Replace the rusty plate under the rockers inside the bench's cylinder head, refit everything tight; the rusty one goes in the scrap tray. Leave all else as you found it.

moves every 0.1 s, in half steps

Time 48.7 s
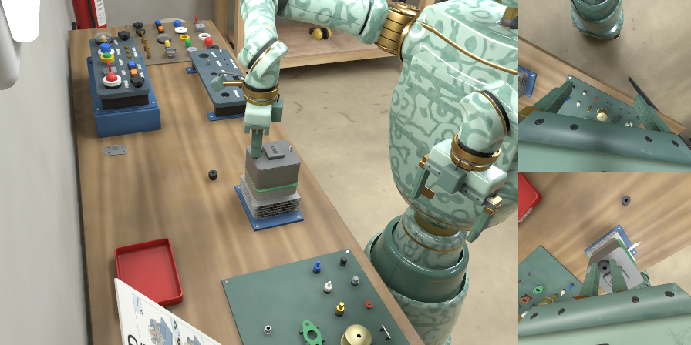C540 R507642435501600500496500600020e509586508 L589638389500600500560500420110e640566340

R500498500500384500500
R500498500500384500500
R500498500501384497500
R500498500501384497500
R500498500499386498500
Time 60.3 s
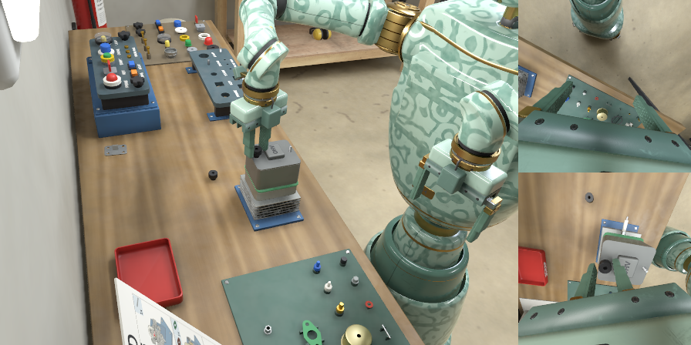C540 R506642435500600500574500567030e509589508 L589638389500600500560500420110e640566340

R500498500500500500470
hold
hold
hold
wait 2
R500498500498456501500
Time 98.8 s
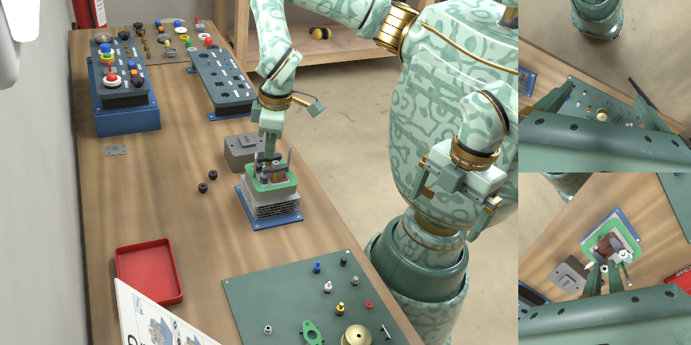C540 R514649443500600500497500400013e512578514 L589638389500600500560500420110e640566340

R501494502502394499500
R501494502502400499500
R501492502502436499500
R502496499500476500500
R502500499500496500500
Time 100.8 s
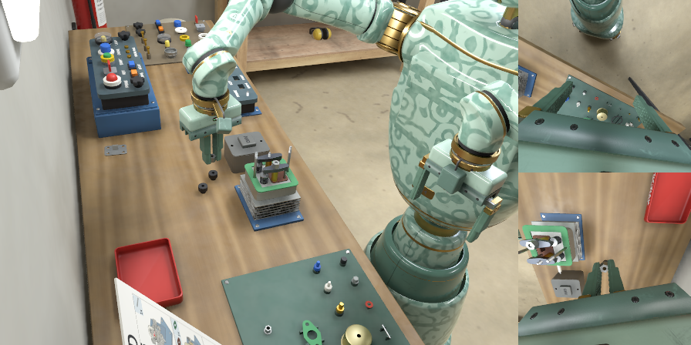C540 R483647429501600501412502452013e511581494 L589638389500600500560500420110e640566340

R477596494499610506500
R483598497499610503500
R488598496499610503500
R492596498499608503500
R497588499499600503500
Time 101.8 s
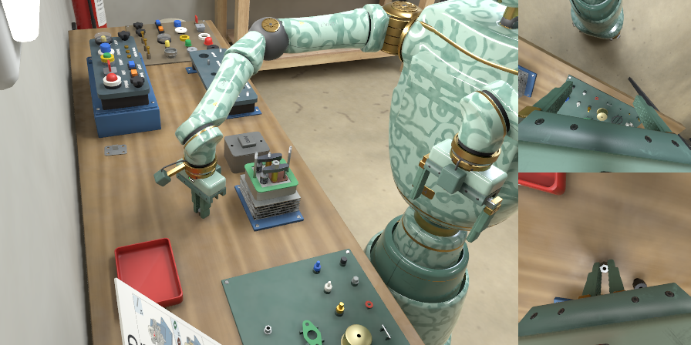C540 R478682428500600500429500570013e510603488 L589638389500600500560500420110e640566340

hold
hold
R500500500500500500500
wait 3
R501500502500500500511
hold
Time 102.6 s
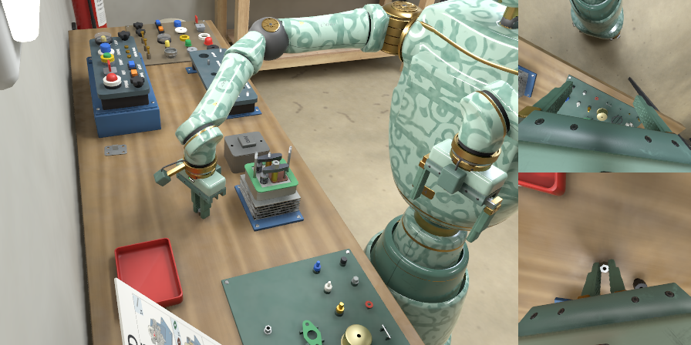C540 R478683428500600500429500571024e510603488 L589638389500600500560500420110e640566340

hold
hold
hold
R502486499
R502472499500502500500
R503444501500520500503
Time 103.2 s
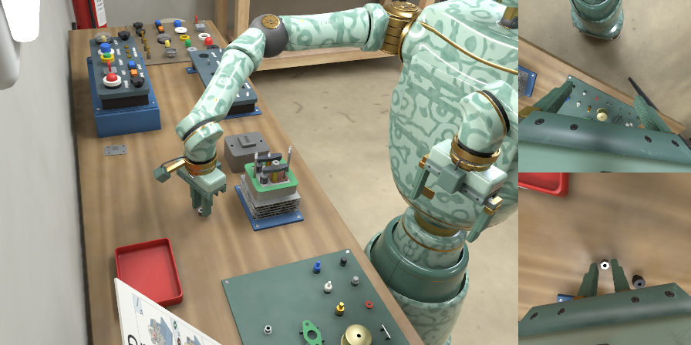C540 R478679428500600500431500572024e510602489 L589638389500600500560500420110e640566340

R504418502500544500500
R507400503500558500500
R512396504500560500500
R518394505500560500500
R523394506500560500500
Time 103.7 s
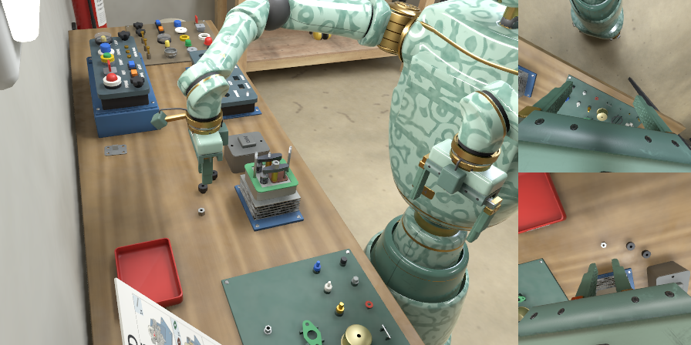C540 R481653429500600499475501597027e510588494 L589638389500600500560500420110e640566340

R539402508501560502500
R557414510503560501500
R580442512502560499500
R596472515499562498500
R606494516500562500500
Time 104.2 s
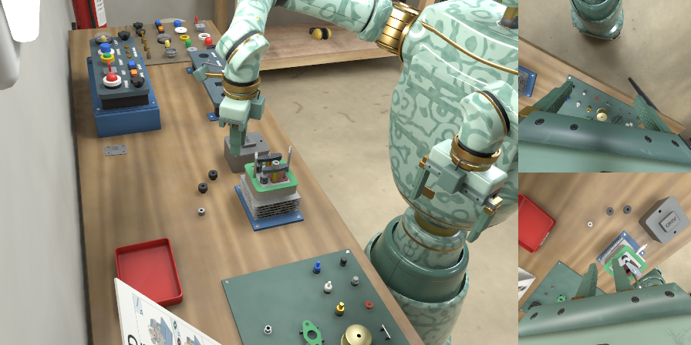C540 R500637432499600499530501595027e511578503 L589638389500600500560500420110e640566340

R609500516500560500500
R593518513502554499500
R568544508501548497500
R538552503499532498500
R517544503
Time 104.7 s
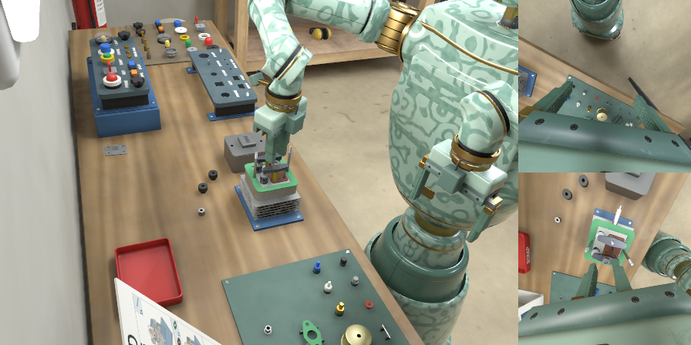C540 R517645434499600499565501576027e510583506 L589638389500600500560500420110e640566340

R504528502
R501520502
R500514500
R500510500502500499473
hold
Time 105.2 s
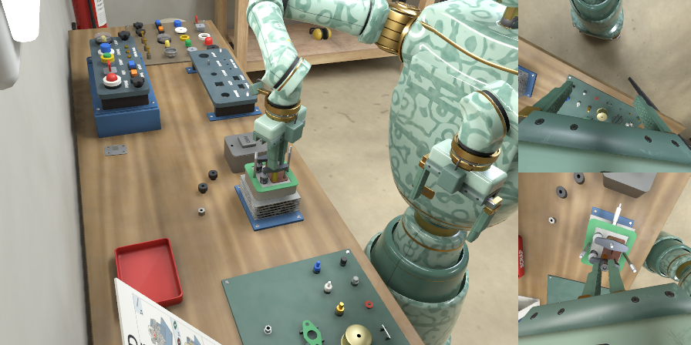C540 R517649434500600500565500576013e510586506 L589638389500600500560500420110e640566340

R502502499
hold
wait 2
R500502500500456500500
R500502500499412498500e503484501
R500502500499390498500
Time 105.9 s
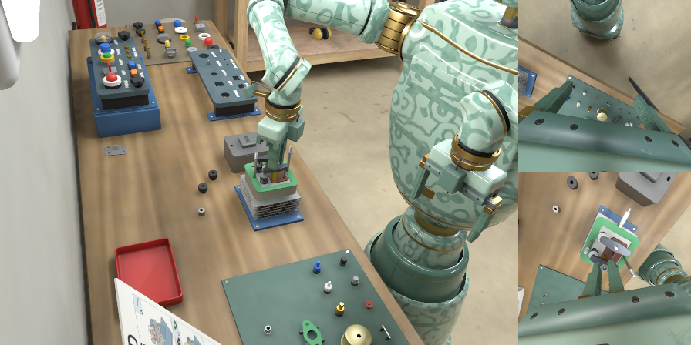C540 R517649434500600500540500592013e510584506 L589638389500600500560500420110e640566340

R500502500499388498500
R500502500499388498500
R499502498501388497500
R499502498502388499500
R499502498500390500500
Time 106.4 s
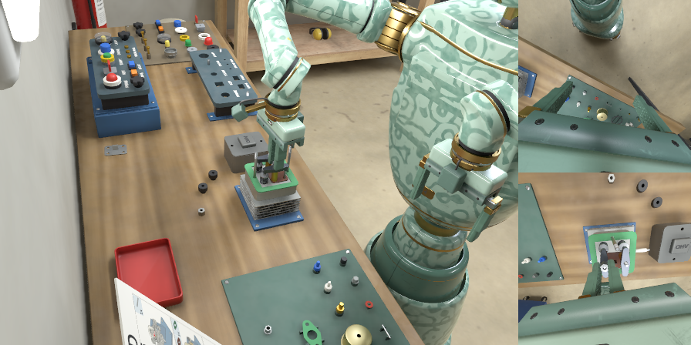C540 R517649434500600500444500583013e511581505 L589638389500600500560500420110e640566340

R502502499499390498500
R502502499499388498500
R502500499499388498500
R502500499501388497500
R502500499501388497500e505482497
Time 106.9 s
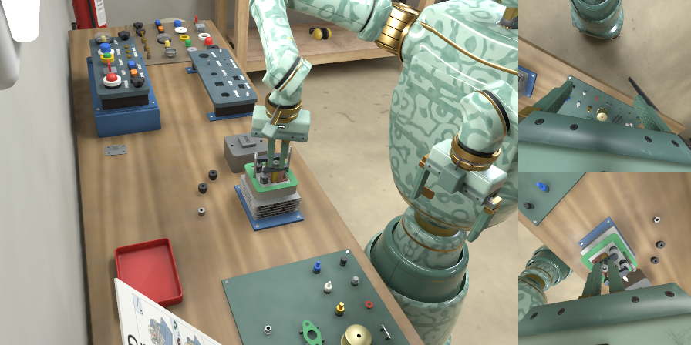C540 R518649434500600500400500498013e511578504 L589638389500600500560500420110e640566340

R502500499501390497500
R502500499499390498500
R502500499499390498500
R503500501501390497500
R503500501501390497500
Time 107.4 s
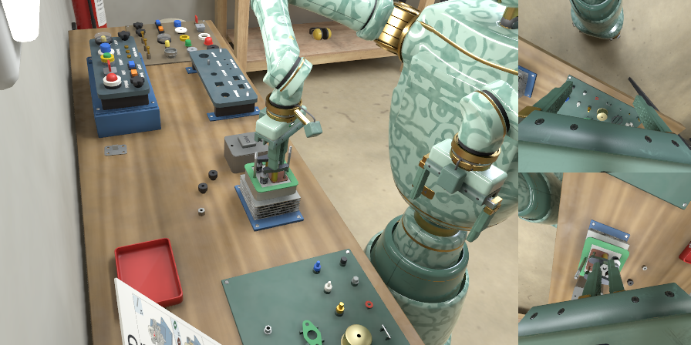C540 R518649434499600500447500415013e512575504 L589638389500600500560500420110e640566340

R503500501501390497500
R501500502501390497500
R501500502501390497500
R501500502502390499500
R501500502502390499500
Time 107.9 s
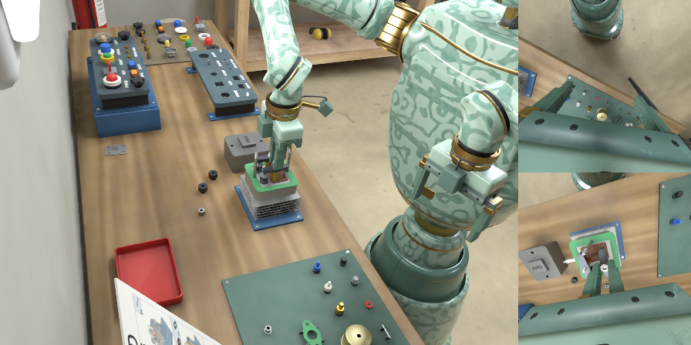C540 R518649434499600500543500410013e513574504 L589638389500600500560500420110e640566340

R501500502502398499511
R501500502502434499500
R501500502502474499500
hold
R500500500500508500500
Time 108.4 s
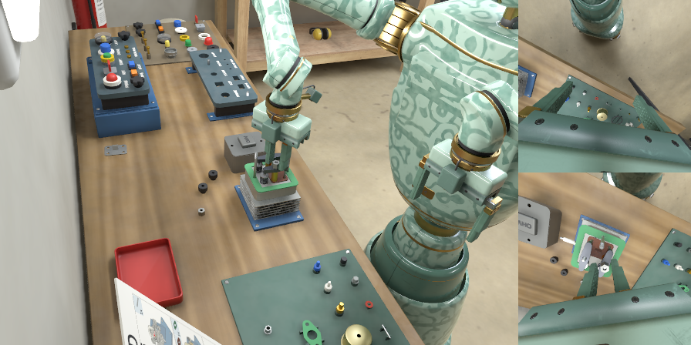C540 R518649434500600500581500441024e513573503 L589638389500600500560500420110e640566340

R500500500500548500500
R500498500498590501500e500500500
R500498500499610503500
R500498500501614502500
R501500502500616500500
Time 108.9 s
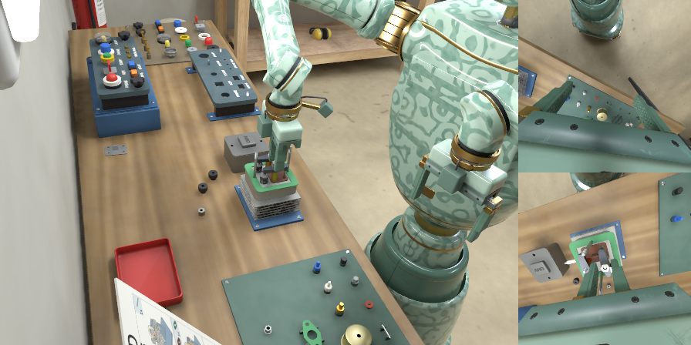C540 R518649434500600501520501402024e513574503 L589638389500600500560500420110e640566340

R500500500498616501500
R501500502499616503500
R503500501501616502500
R502498499501616502500
R500498500499616503500e498506501
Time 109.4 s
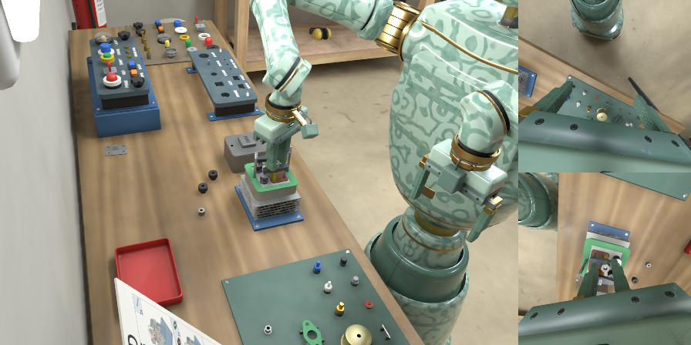C540 R518649434500600501425501434024e512577504 L589638389500600500560500420110e640566340

R500500500499616503500
R501500502498616501500
R500500500498616501500
R500498500499614503500e498506501
R502500499501614502500
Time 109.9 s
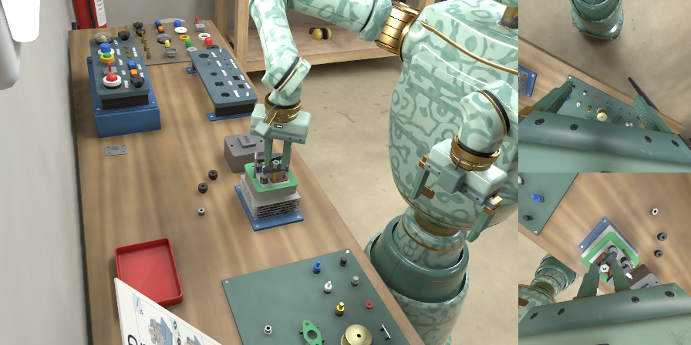C540 R517649434500600500405500532024e511579505 L589638389500600500560500420110e640566340

R503500501501616502500
R501500502499616503500
R500498500498616501500
R500500500498616501500e498506501
R500500500501608502500
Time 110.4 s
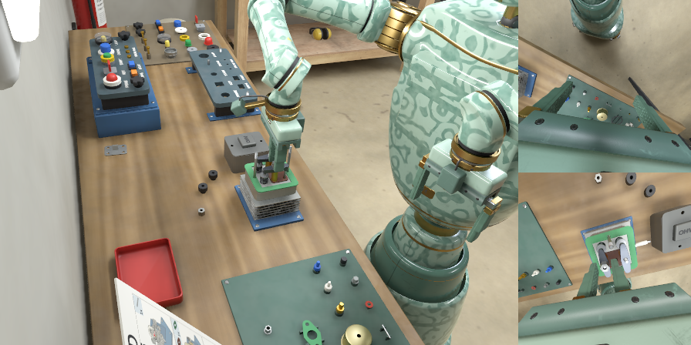C540 R517650434500600499481501598024e510582505 L589638389500600500560500420110e640566340

R502498499501568502500
R500498500500528500500
R501500502
R501500502500500500476
hold
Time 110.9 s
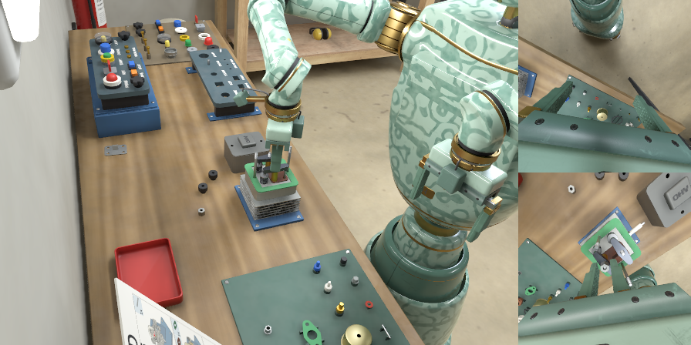C540 R517650434500600500512500599014e510582505 L589638389500600500560500420110e640566340

hold
hold
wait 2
R502498499500452500500
R502498499499406498500
R500498500501386497500
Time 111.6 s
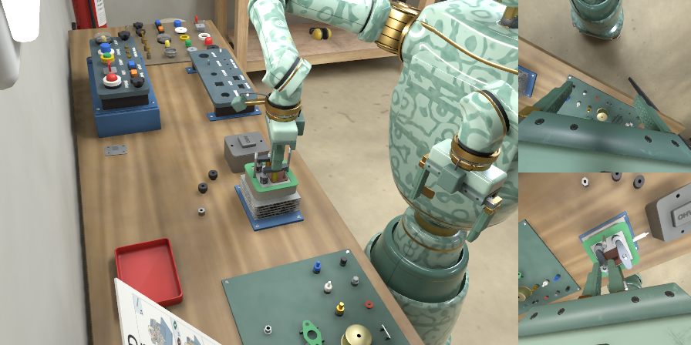C540 R518650434500600500479500598013e510582505 L589638389500600500560500420110e640566340

R500498500502386499500
R500498500500384500500
R500498500499384498500
R500498500501384497500
R500498500500384500500
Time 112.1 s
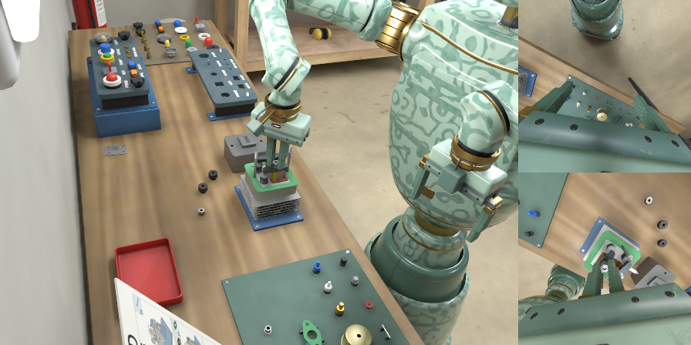C540 R518650434501600500405500531013e511579504 L589638389500600500560500420110e640566340

R500498500500384500500
R500498500499384498500
R500498500501384497500
R500498500501386497500
R500498500501386497500
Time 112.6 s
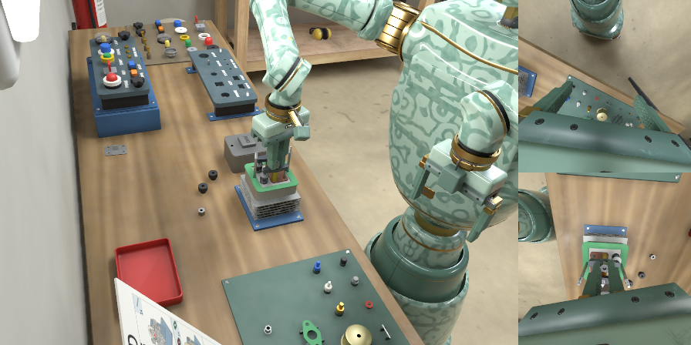C540 R518650434500600500425500433013e512577504 L589638389500600500560500420110e640566340

R500498500501384497500e505484497
R500498500501384497500
R500498500501384497500
R500498500500384500500
R500498500500384500500
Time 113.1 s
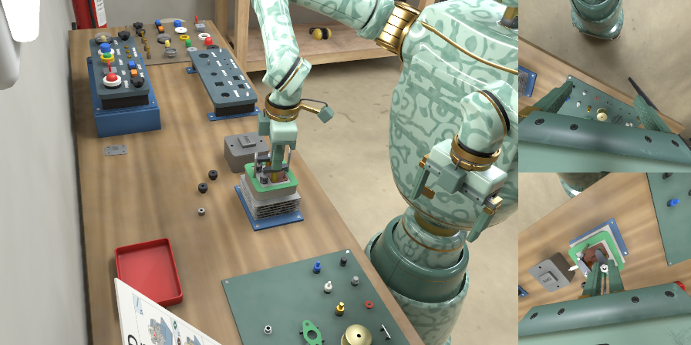C540 R518649434500600500520500402013e513574503 L589638389500600500560500420110e640566340

R500498500501384497500
R500498500501392497500
R500498500500432500500
R500498500500472500500
hold
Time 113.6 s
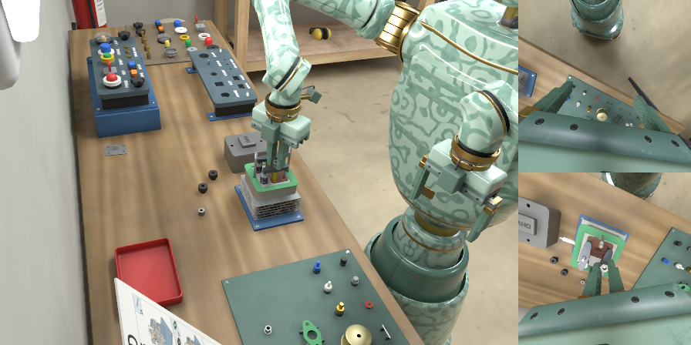C540 R518649434500600500580500441013e513573503 L589638389500600500560500420110e640566340

hold
R500498500500502500511
hold
hold
hold
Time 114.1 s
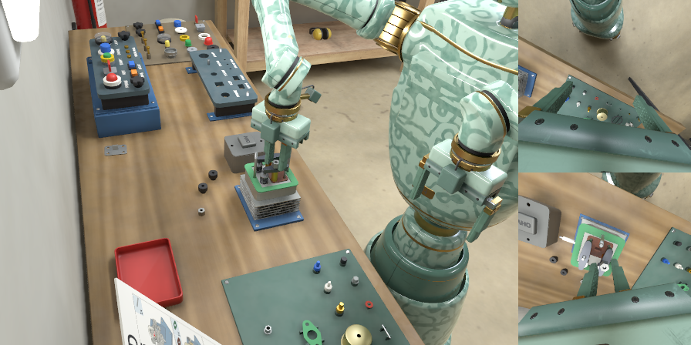C540 R517649434500600500580500440024e513573503 L589638389500600500560500420110e640566340

R501500502501508502500
R501500502501544502500
R501500502500584500500
R501500502498606501500
R501500502499612503500e500500500
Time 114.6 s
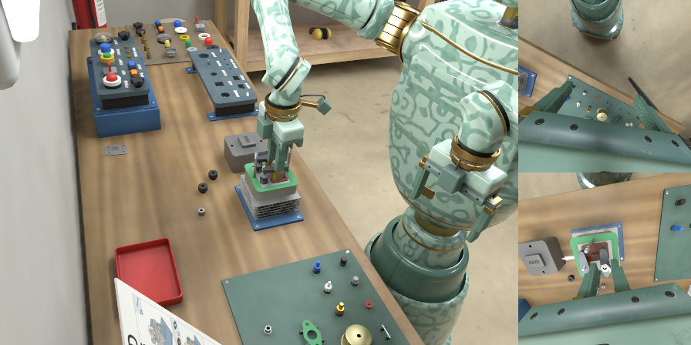C540 R517650434500600500532500405024e512574504 L589638389500600500560500420110e640566340

R502498499499612503500
R502498499498610501500
R500500500500610500500
R501500502500612500500
R501498502501612502500
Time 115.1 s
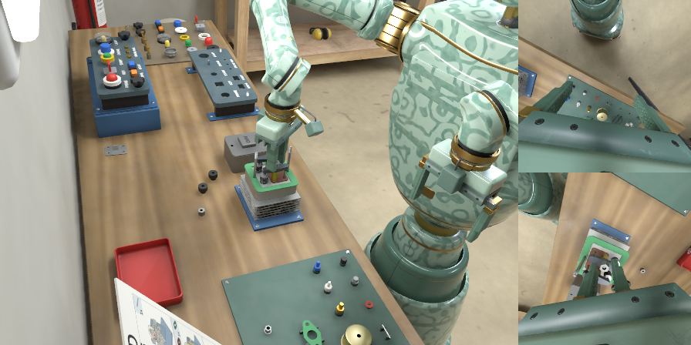C540 R518650434500600500437500422024e512576504 L589638389500600500560500420110e640566340

R503498501499612503500
R500500500499612503500
R500500500498610501500
R500500500500610500500e498506501
R501498502501612502500
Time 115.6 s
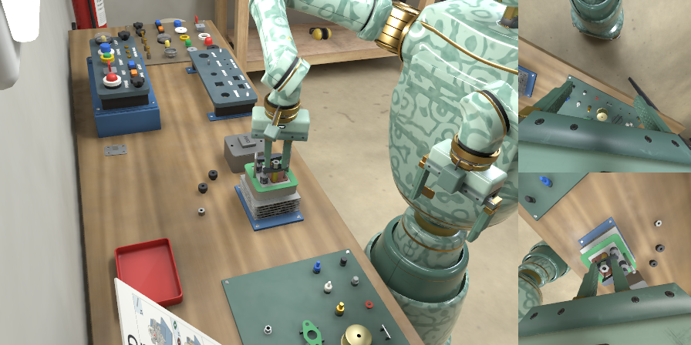C540 R517650434501600500401501512024e511578504 L589638389500600500560500420110e640566340

R503498501499612503500
R502500499499610503500
R500500500500610500500
R500500500501612502500
R501500502501612502500
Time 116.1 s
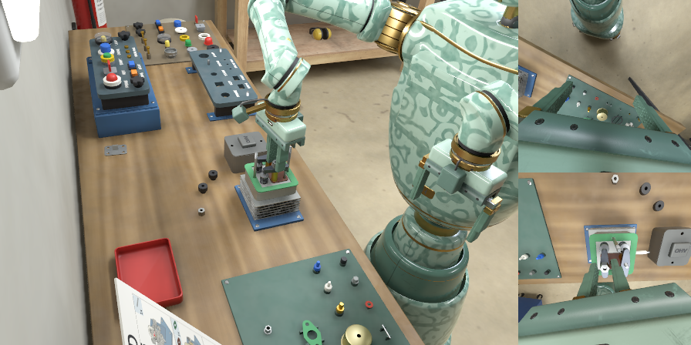C540 R518650434500600500457500590024e510581505 L589638389500600500560500420110e640566340

R503498501499610503500e498506501
R501498502499610503500
R500500500498612501500
R500500500500612500500
R500500500501610502500
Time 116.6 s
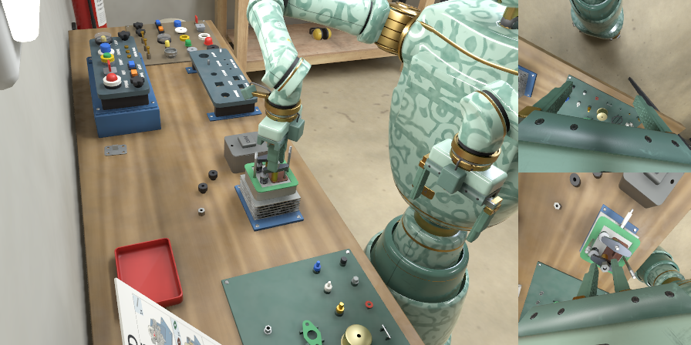C540 R517650434500600500545500589024e510584506 L589638389500600500560500420110e640566340

R503498501501610502500
R503500501499604503500e498508501
R501500502498568501500
R500500500500526500500
hold
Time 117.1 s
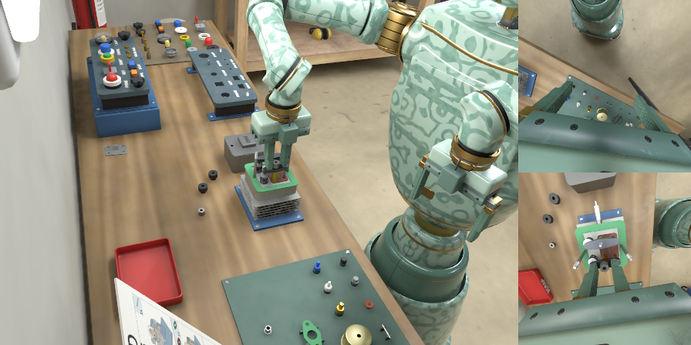C540 R518650434500600500592500539024e509586506 L589638389500600500560500420110e640566340

R500500500500500500476
hold
hold
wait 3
R501498502500454500500
R501498502500410500500
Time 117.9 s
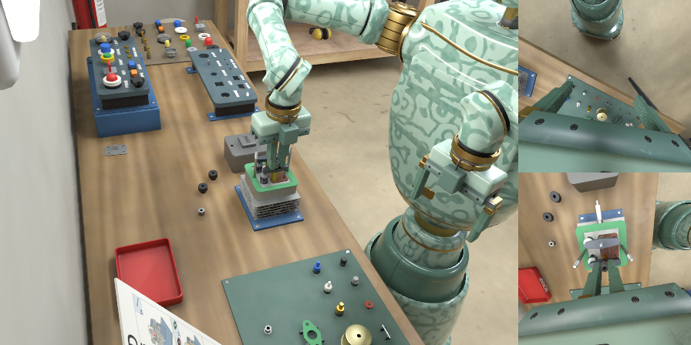C540 R518650434500600500587500550013e509586506 L589638389500600500560500420110e640566340

R501498502501390497500
R500498500501390497500
R500498500502388499500
R500498500500388500500
R500498500501388497500
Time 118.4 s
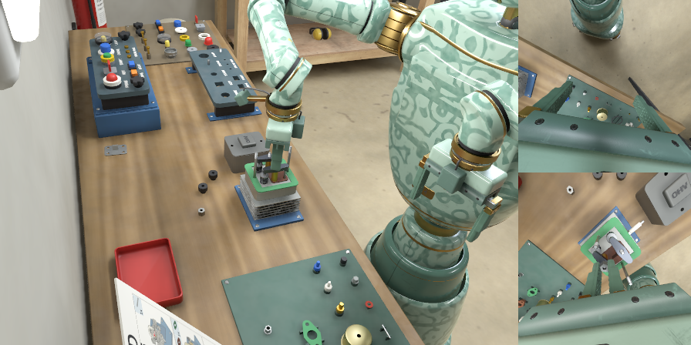C540 R518650434500600500505500600013e510583505 L589638389500600500560500420110e640566340

R500498500501390497500
R500498500501390497500e506482498
R500498500500388500500
R500498500500388500500
R500498500500388500500
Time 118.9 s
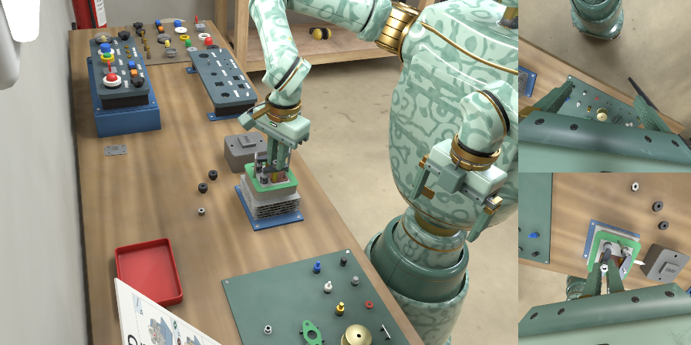C540 R518650434500600500418500557013e511579505 L589638389500600500560500420110e640566340

R500498500499390498500
R500498500501390497500
R500498500502388499500
R502498499500388500500
R502498499499390498500
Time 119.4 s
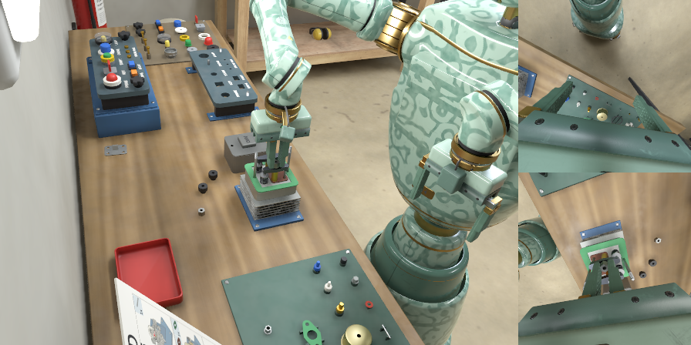C540 R517650434500600500408500461013e512577504 L589638389500600500560500420110e640566340

R502498499501390497500
R502498499501388497500
R502498499501388497500e505484497
R502498499501388497500
R503498501501388497500
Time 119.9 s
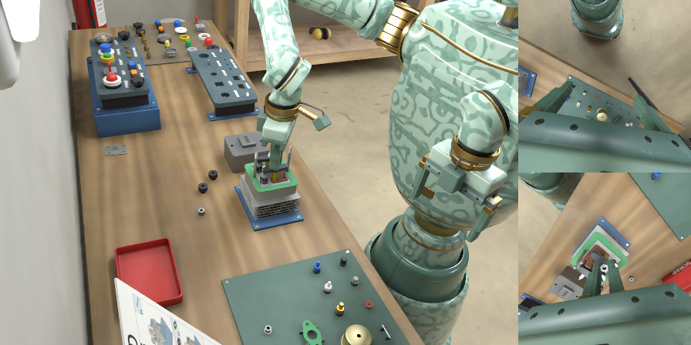C540 R517649434500600500483500401013e513574503 L589638389500600500560500420110e640566340

R503498501501390497500
R503498501501390497500
R503498501501388497500
R501498502501396497500
R501498502502434499500
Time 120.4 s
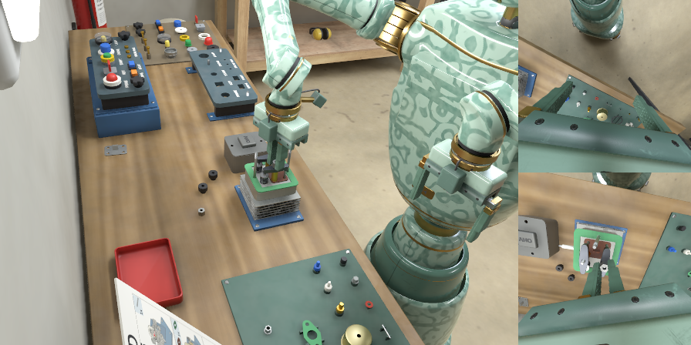C540 R517649434500600500573500432013e513573503 L589638389500600500560500420110e640566340

R501498502500474500500
hold
hold
R501498502500500500511
hold
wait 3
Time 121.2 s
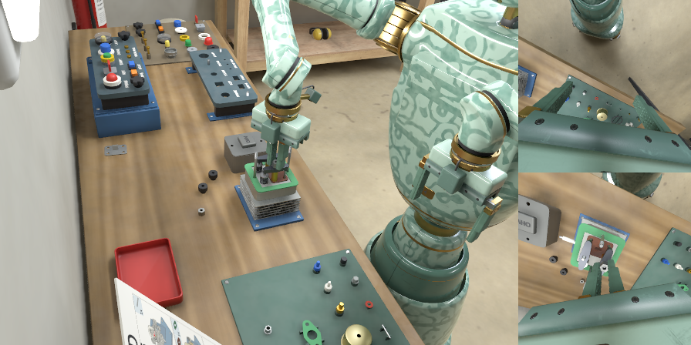C540 R517649434500600500581500441013e513573503 L589638389500600500560500420110e640566340

hold
R501498502500508500500
R500500500501546502500
R500500500501586502500
R502500499500606500500
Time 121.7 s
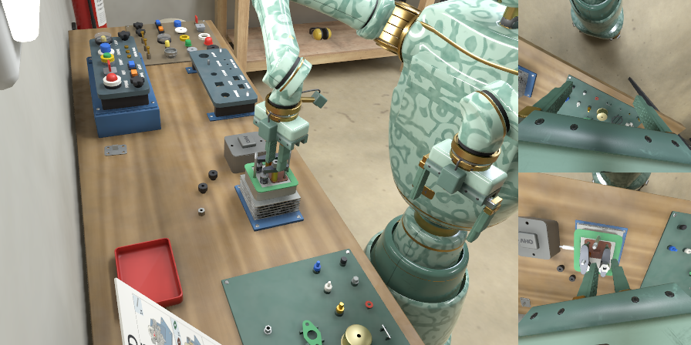C540 R517649434499600500558501419024e513573503 L589638389500600500560500420110e640566340

R501500502498610501500
R501498502499612503500e500500500
R501498502501612502500
R502498499500612500500
R502500499498610501500
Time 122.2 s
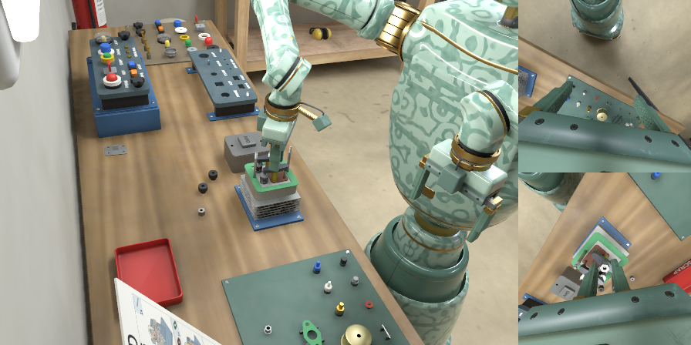C540 R518649434500600501463501407024e512575503 L589638389500600500560500420110e640566340

R500500500499610503500
R501500502499612503500
R501500502499612503500
R501500502500610500500e498506501
R500498500500610500500
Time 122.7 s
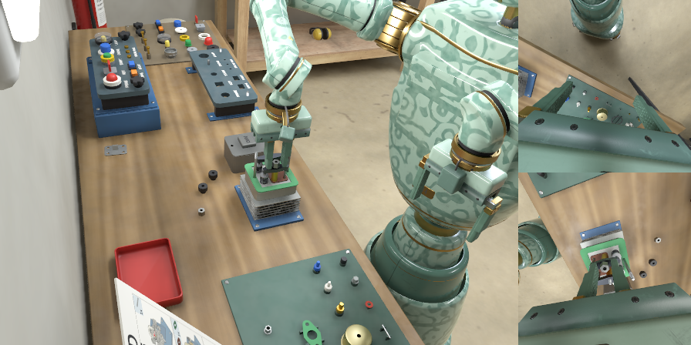C540 R518649434500600500402500482024e511577504 L589638389500600500560500420110e640566340

R500498500499612503500
R503500501499612503500
R503500501499610503500
R501500502500610500500
R500500500500612500500
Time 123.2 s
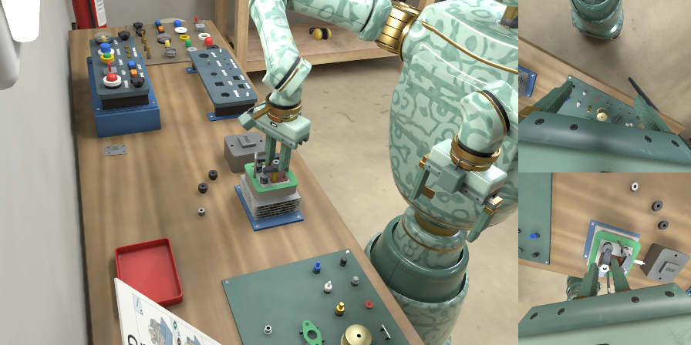C540 R518649434500600500432500573024e511580505 L589638389500600500560500420110e640566340

R500500500499612503500e497506499
R502498499499612503500
R502498499501610502500
R501500502500610500500
R501500502498612501500
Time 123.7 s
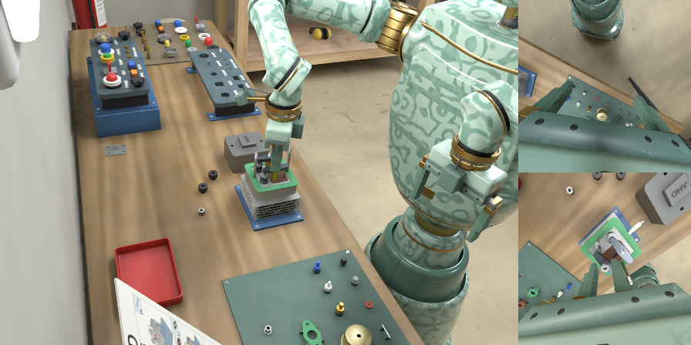C540 R518650434500600500525500597024e510583505 L589638389500600500560500420110e640566340

R500500500499612503500
R500498500501610502500
R500500500500604500500e499508498
R501500502500566500500
R501500502500526500500
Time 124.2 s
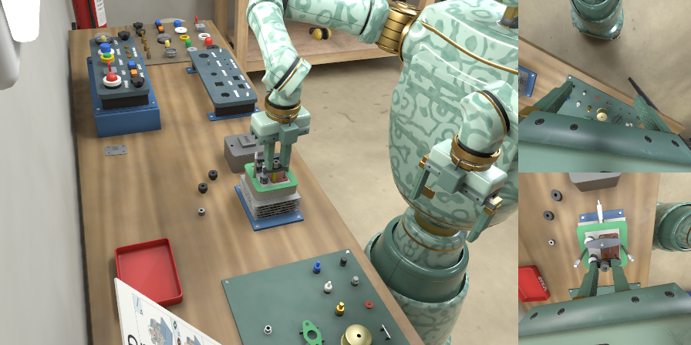C540 R517650434500600500591500542024e509586506 L589638389500600500560500420110e640566340

hold
R502498499500500500476
hold
hold
hold
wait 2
